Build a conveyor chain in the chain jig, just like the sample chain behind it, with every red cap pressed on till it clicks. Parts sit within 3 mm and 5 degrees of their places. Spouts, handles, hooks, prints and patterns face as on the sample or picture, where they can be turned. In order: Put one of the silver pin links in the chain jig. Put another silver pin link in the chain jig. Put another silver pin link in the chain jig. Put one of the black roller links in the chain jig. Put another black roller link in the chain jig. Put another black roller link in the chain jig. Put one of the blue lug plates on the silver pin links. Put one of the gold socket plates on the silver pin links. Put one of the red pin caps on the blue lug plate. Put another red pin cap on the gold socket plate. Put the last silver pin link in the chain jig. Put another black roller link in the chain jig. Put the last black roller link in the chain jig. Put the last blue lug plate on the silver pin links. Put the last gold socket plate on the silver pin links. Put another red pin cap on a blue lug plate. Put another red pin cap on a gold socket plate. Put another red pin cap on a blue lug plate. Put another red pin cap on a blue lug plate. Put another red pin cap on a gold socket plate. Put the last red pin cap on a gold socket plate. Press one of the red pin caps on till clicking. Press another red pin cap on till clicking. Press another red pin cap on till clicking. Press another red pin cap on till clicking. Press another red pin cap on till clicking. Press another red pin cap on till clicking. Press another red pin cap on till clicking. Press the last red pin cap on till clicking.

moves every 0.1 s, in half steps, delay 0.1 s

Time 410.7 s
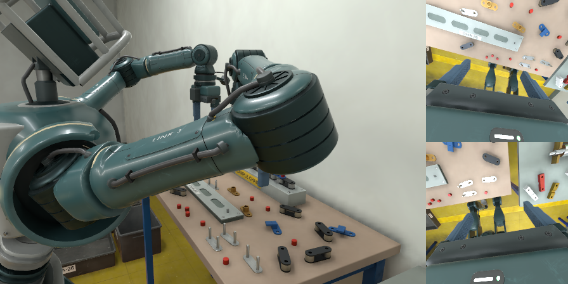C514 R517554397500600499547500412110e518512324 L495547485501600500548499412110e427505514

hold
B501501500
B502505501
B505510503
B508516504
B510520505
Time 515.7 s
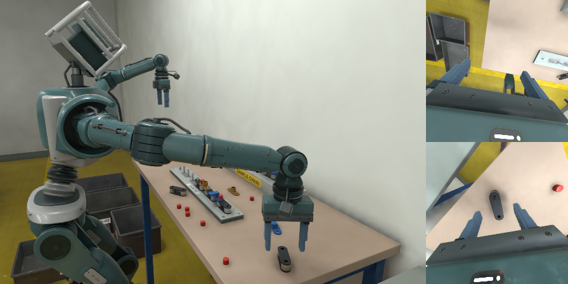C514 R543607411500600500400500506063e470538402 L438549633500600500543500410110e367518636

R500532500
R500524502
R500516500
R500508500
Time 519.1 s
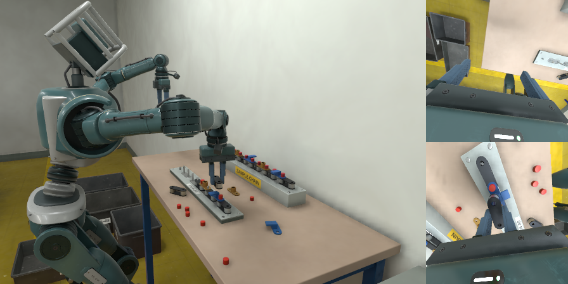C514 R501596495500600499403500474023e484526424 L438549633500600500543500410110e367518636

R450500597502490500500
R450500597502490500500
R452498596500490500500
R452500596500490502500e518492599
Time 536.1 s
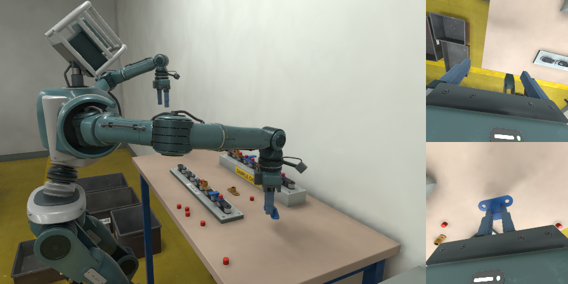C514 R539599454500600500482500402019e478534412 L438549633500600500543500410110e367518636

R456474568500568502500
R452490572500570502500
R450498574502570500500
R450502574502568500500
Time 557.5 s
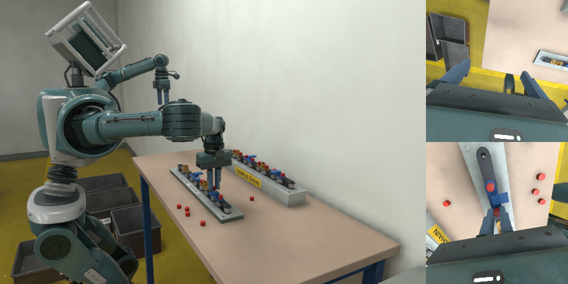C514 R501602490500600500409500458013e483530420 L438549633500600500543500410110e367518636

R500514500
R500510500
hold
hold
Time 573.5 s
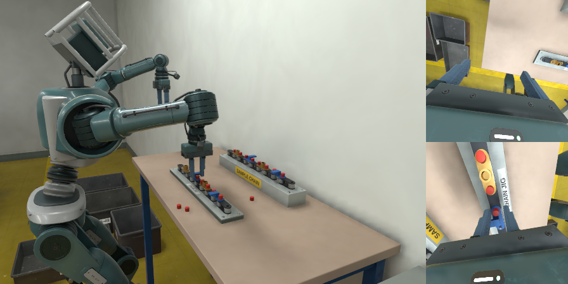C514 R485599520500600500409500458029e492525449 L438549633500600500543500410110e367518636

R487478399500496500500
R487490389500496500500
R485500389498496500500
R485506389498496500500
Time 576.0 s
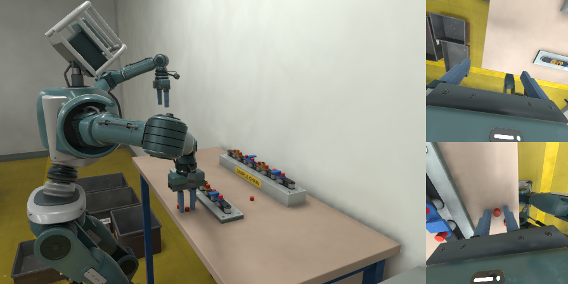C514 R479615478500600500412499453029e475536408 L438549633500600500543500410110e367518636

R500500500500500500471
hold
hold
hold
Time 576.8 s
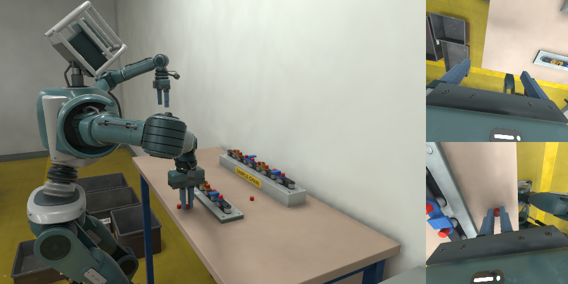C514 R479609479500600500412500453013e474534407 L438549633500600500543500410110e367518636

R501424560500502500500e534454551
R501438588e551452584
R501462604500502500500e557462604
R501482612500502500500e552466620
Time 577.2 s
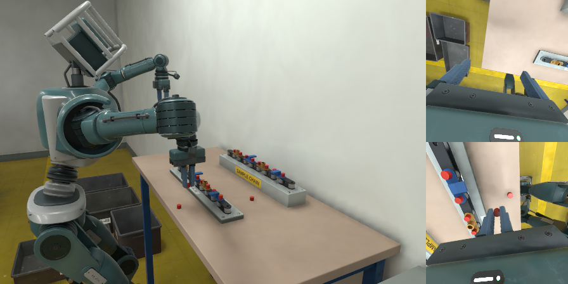C514 R480596495500600499411500454013e484525423 L438549633500600500543500410110e367518636

R502494614500504500500
R502498616
R502500614502502502500
R503504604502502500500
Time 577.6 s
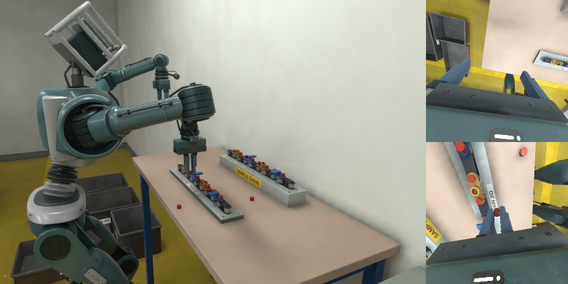C514 R480595519500600499410499456013e491522448 L438549633500600500543500410110e367518636

R502506592502502500500
R502508570502502500500
R502512546
R504512522
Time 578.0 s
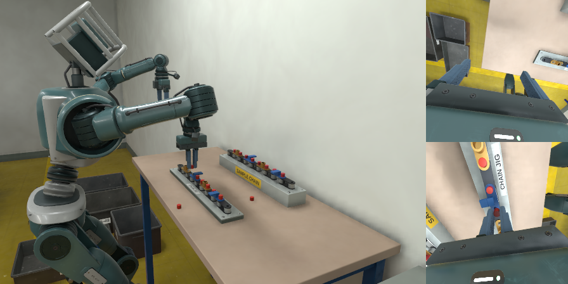C514 R481597534499600499409499458013e492523462 L438549633500600500543500410110e367518636

R502510506
hold
hold
hold
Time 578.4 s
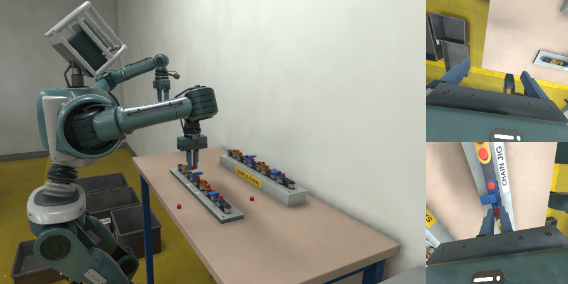C514 R481598535500600500409500458013e492525464 L438549633500600500543500410110e367518636

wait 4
R500510500
R500520498498502500500
R500524498
R500520500
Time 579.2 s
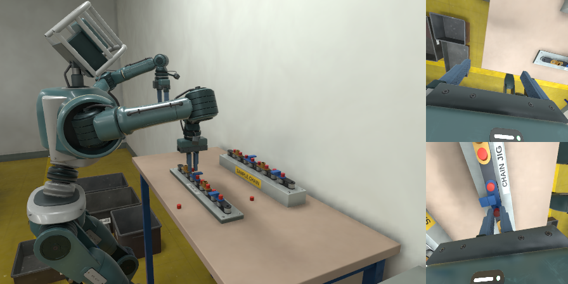C514 R481602535500600499409499458013e492526465 L438549633500600500543500410110e367518636

R500516500
R500514500
Re500498500
R500504500
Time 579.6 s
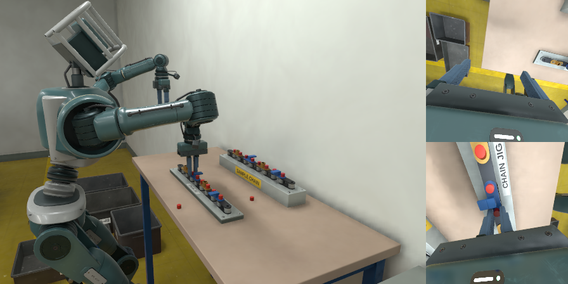C514 R481604535500600499409499458013e492527466 L438549633500600500543500410110e367518636

hold
hold
R500504500500500500515
hold
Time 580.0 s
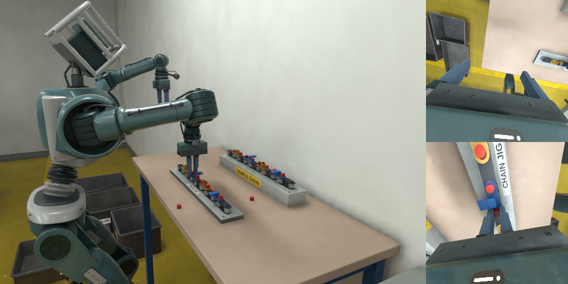C514 R481604535500600499409499458018e492527466 L438549633500600500543500410110e367518636

hold
hold
R502486500
R504464498
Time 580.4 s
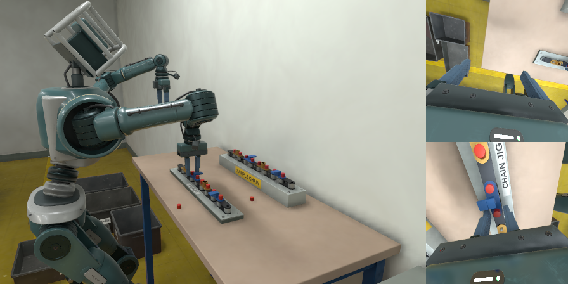C514 R481604535500600499409499458028e492527466 L438549633500600500543500410110e367518636

R523456484
R555468461500498500500
R582484447
R589492440500498500500
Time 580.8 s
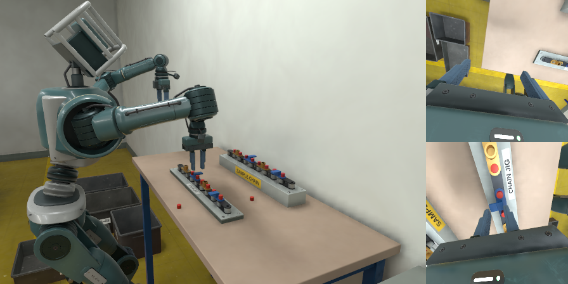C514 R491597528500600499409499458028e492525457 L438549633500600500543500410110e367518636

R589496440500496500500e497504444
R589498438e496506450
R589500438e494504456
R587504438500498498500
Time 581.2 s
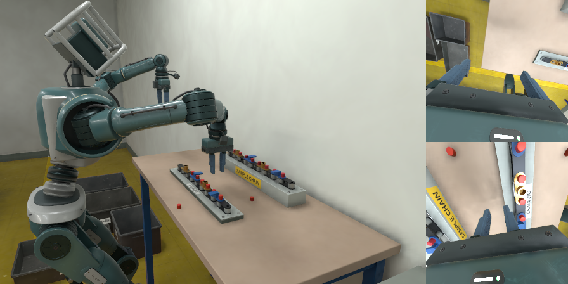C514 R509596516499600499410499456028e492526445 L438549633500600500543500410110e367518636

R589506440
R587510440500498500500
R582518445500498500500
R572526452
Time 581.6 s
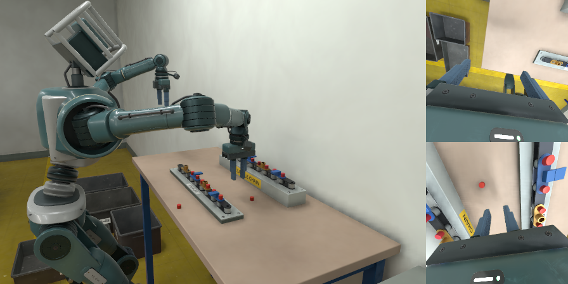C514 R527598503499600500411499454028e491529440 L438549633500600500543500410110e367518636

R553532463500498498500
R532534479
R513528491500498500500
R504518498
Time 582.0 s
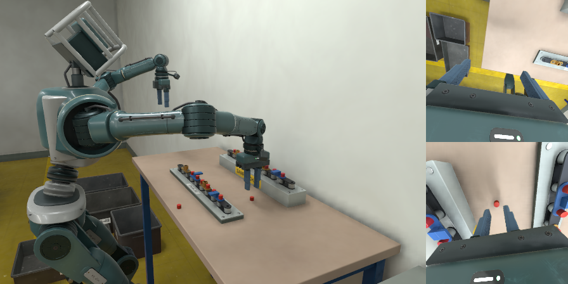C514 R535605498499600500412499453028e491534440 L438549633500600500543500410110e367518636

R500508502
hold
hold
hold
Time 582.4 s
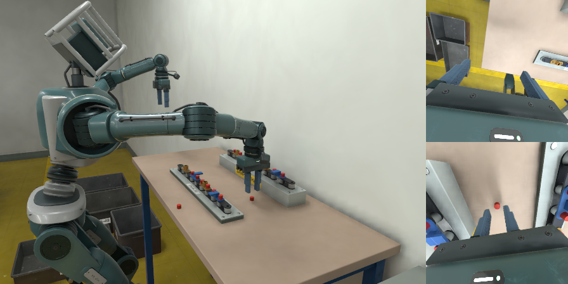C514 R535606498499600500412499453028e492534440 L438549633500600500543500410110e367518636

R500500500
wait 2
R500512498
R500526498
R500534498
R500532500
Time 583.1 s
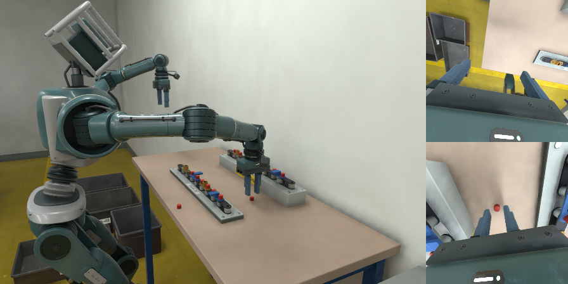C514 R535611498499600500412499453028e492536441 L438549633500600500543500410110e367518636

R500524502500500498500
R498516500
R498508500
hold
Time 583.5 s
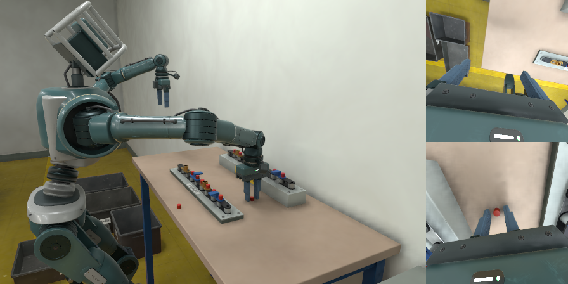C514 R535614498500600500412500453028e492538441 L438549633500600500543500410110e367518636

hold
hold
R500500500500500500472
hold
hold
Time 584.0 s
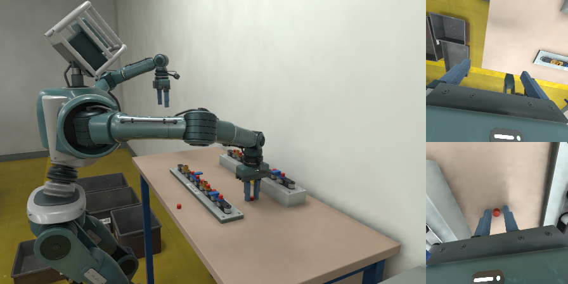C514 R535614498500600500412500453018e492538441 L438549633500600500543500410110e367518636

hold
hold
hold
R500486502
R498464502
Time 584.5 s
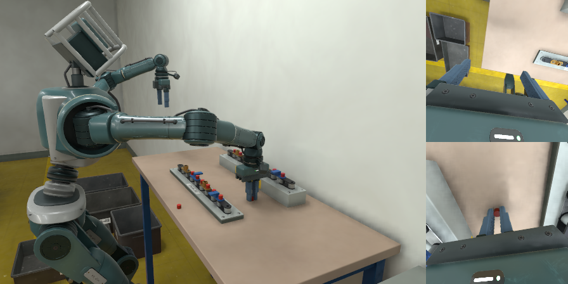C514 R535614498500600500412500453013e492537441 L438549633500600500543500410110e367518636

R487440513
R466428529e496458500
R446432545498502500500
R429450558
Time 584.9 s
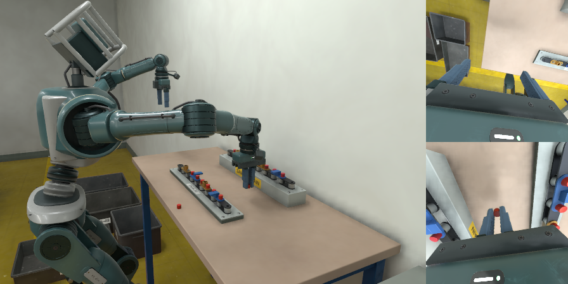C514 R529600503501600500411500454013e491530441 L438549633500600500543500410110e367518636

R421470565500502502500
R417482567
R415490567500502502500
R414498569
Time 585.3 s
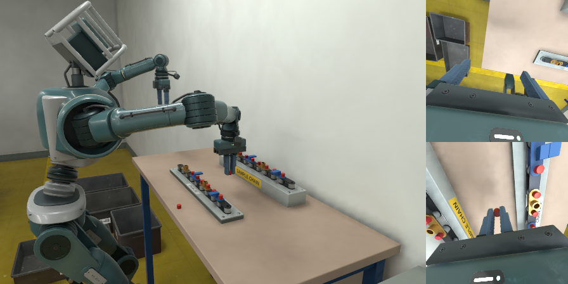C514 R514596515500600499411500455013e492527445 L438549633500600500543500410110e367518636

R416500569500502500500e503486554
R416500569502502500500e501484558
R415500567502502502500
R415502567500502502500
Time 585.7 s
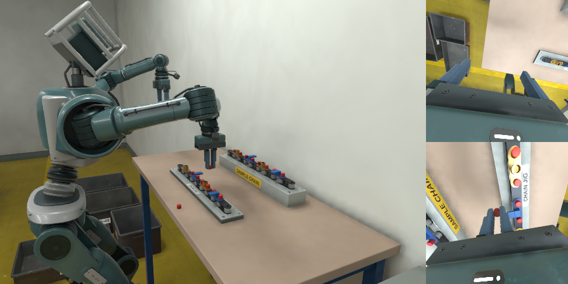C514 R494595532500600499410500456013e492524460 L438549633500600500543500410110e367518636

R419504565
R425504561500502500500
R440506549
R457508536
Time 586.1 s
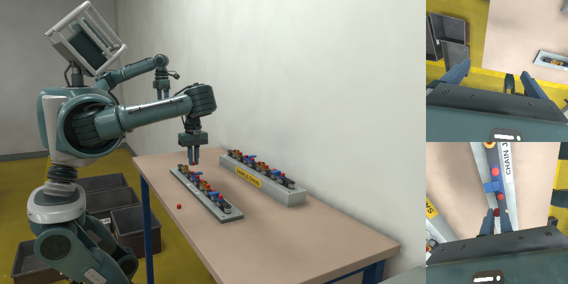C514 R480596543500600499410500457013e491524471 L438549633500600500543500410110e367518636

R478510520
R493510509
R500508500
hold
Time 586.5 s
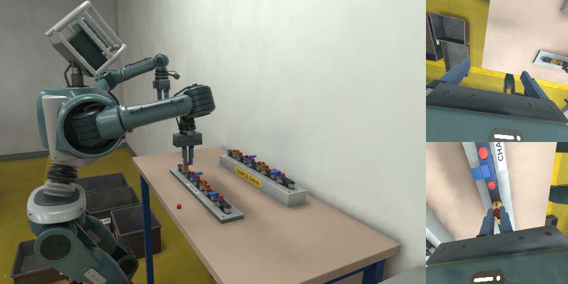C514 R476598547500600499410500457013e490525477 L438549633500600500543500410110e367518636

hold
R500500500
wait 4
R498510500500502500500
R498520500
R498524500
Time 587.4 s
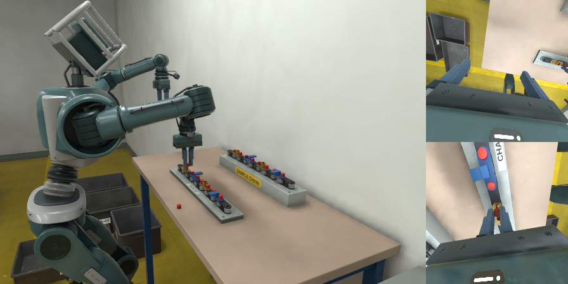C514 R475600547500600499409500458013e490526477 L438549633500600500543500410110e367518636

R500520500
R502516500
R500514500500500502500
R500510500
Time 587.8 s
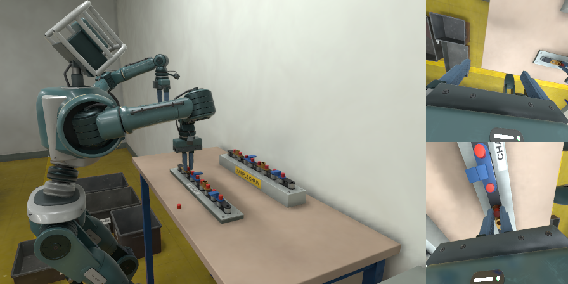C514 R476604547500600499409499458013e491528478 L438549633500600500543500410110e367518636

R500504500e498496502
hold
hold
R500504500500500500515
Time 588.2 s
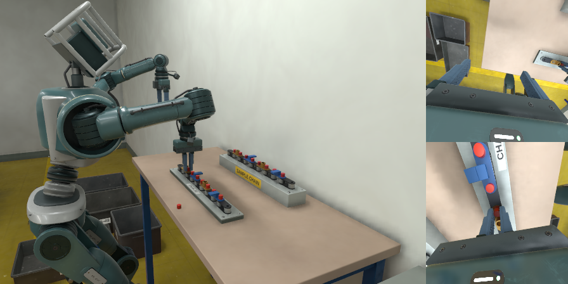C514 R476604547500600499409499458013e490527478 L438549633500600500543500410110e367518636

hold
hold
hold
R500496498
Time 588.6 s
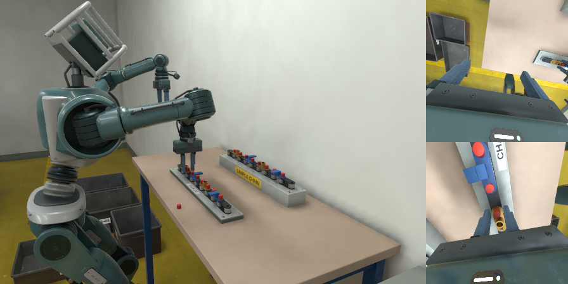C514 R476605547500600499409499458028e490527478 L438549633500600500543500410110e367518636

R499480492
R498464478
R498462448
R497472418500498500500
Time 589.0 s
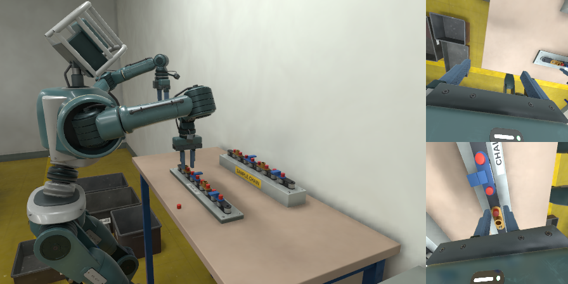C514 R475599542500600499409499458028e491524472 L438549633500600500543500410110e367518636

R498484402
R495492398500498500500
R495496398500496500500
R496498400e488494401
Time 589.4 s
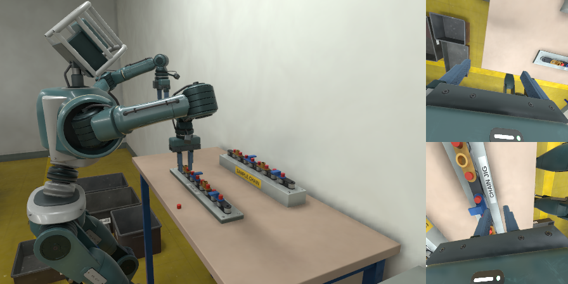C514 R474597521500600500410500456028e491522451 L438549633500600500543500410110e367518636

R496500400498498500500
R496504400498498500500
R495510398
R496514400500498500500
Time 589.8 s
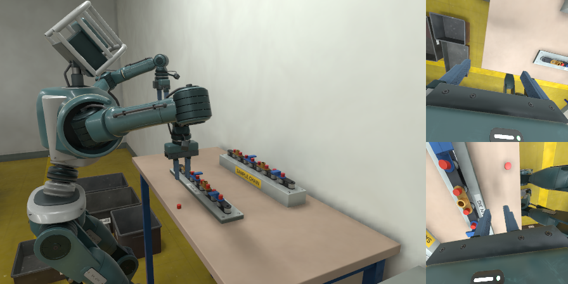C514 R473597499500600500411500455028e486524428 L438549633500600500543500410110e367518636

R497522412
R498528426498498500500
R498532452498498500500
R498532476
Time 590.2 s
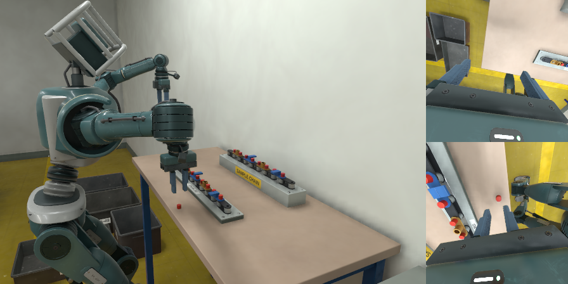C514 R472603484499600500411499454028e477530411 L438549633500600500543500410110e367518636

R499524492e500502502
R500514498e502496504
hold
hold
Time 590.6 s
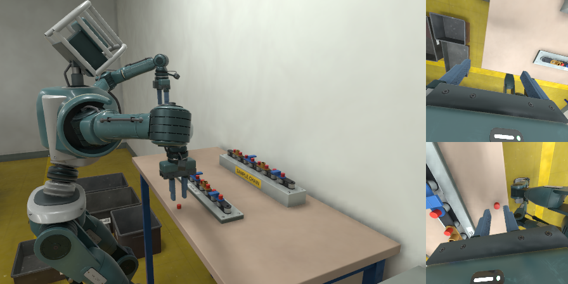C514 R472606483499600500411499454028e477531411 L438549633500600500543500410110e367518636

hold
hold
hold
R500512500
R500526500500500498500
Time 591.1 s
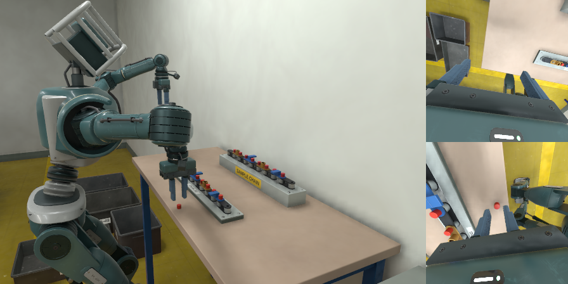C514 R472607483499600500411499454028e478531412 L438549633500600500543500410110e367518636

R500532500
R500532500
R500524500
R498516500
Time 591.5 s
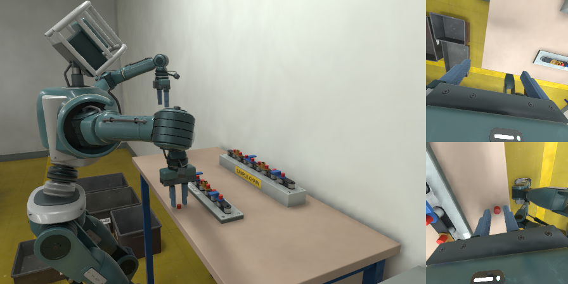C514 R472613483500600500411500454028e479533413 L438549633500600500543500410110e367518636

R500508500
hold
R500500500
hold
R500500500500498500472
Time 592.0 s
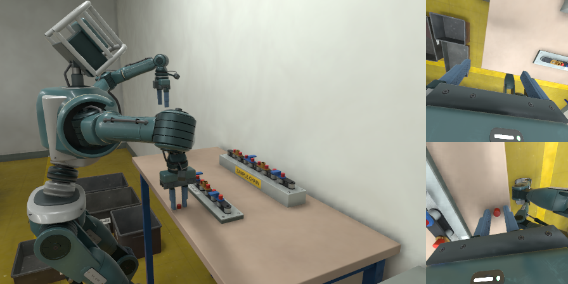C514 R472614483500600500411500454028e479534413 L438549633500600500543500410110e367518636

hold
hold
hold
hold
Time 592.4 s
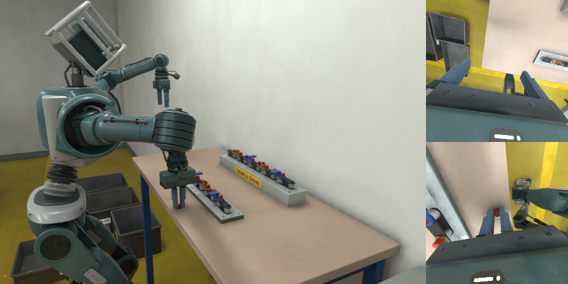C514 R472614483500600500412500453013e479534413 L438549633500600500543500410110e367518636

hold
R500496500
R500476502
R501452508
R501434530498502500500
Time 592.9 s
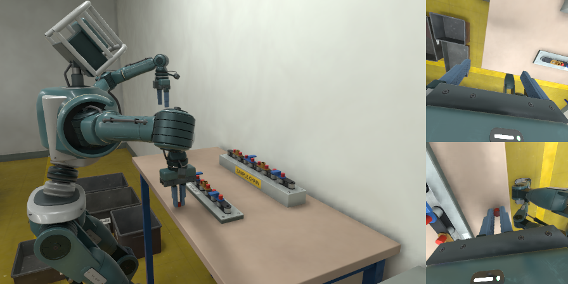C514 R472609484500600500412500453013e479532413 L438549633500600500543500410110e367518636

R499428556e529454554
R497440581e539448587
R496460595500502500500
R497478603
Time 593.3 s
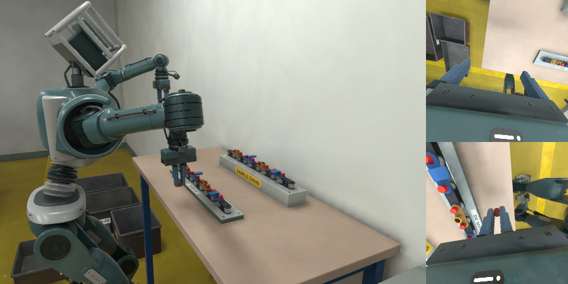C514 R472597499501600498411500454013e486523429 L438549633500600500543500410110e367518636

R497488605502502502500
R495494607502502502500
R495498607e513490611
R497500607502502500500
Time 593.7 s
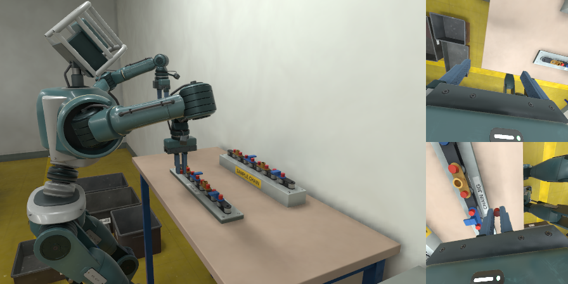C514 R471595521500600499411499455013e491520453 L438549633500600500543500410110e367518636

R497500607
R497502605502502500500
R497502603500502500500
R498504597500502500500
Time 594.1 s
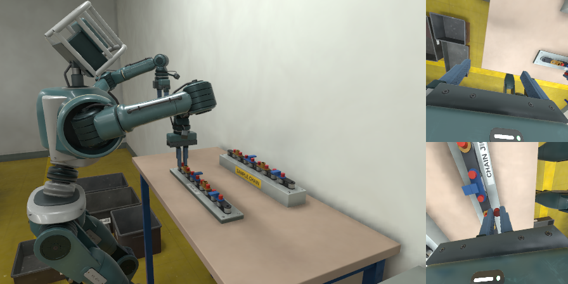C514 R470596543500600499410499457013e490522474 L438549633500600500543500410110e367518636

R499506584
R499508562502502500500
R502508542
R502508520
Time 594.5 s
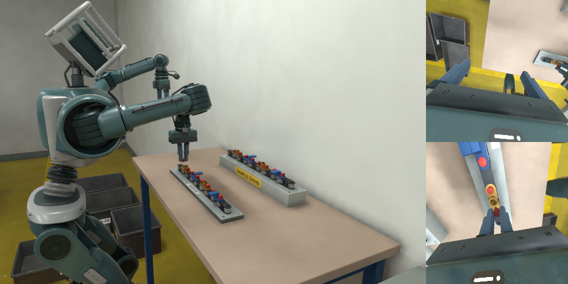C514 R470597557500600499409499458013e487525487 L438549633500600500543500410110e367518636

R501510506
hold
hold
hold
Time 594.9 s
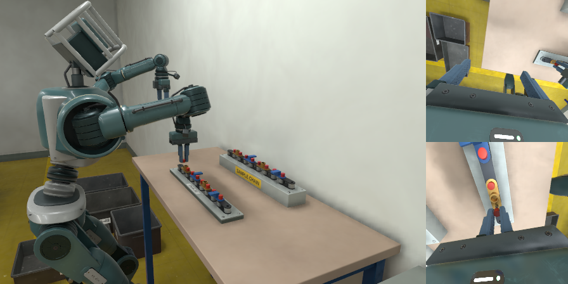C514 R470598558500600499409500458013e486526488 L438549633500600500543500410110e367518636

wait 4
R502510498500500498500
R502520498
R500524498
R500520500
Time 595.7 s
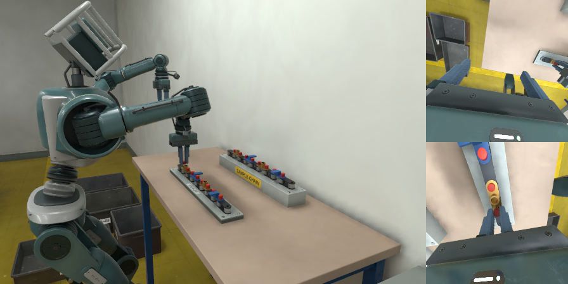C514 R471601558501600499409500458013e487527488 L438549633500600500543500410110e367518636

R500516500
R500514500
R500510500
hold
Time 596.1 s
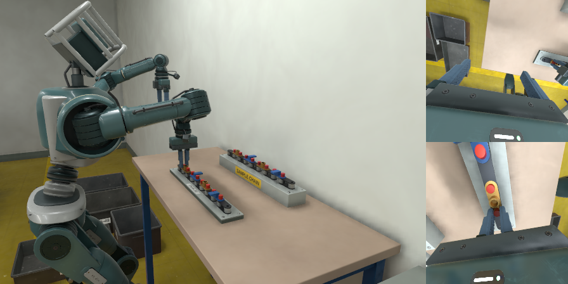C514 R471604558501600499409500458013e487529489 L438549633500600500543500410110e367518636

hold
R500504500500500500513
hold
hold
hold
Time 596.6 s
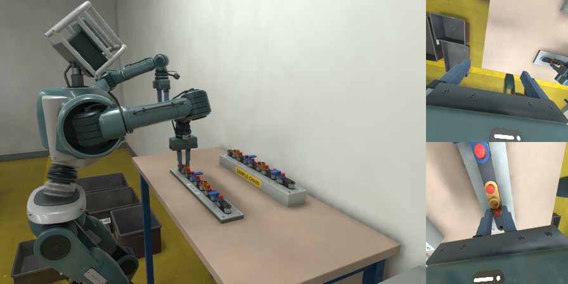C514 R471605558501600499409500458026e487529489 L438549633500600500543500410110e367518636

R500492500
R502478500
R502470500
R500468500
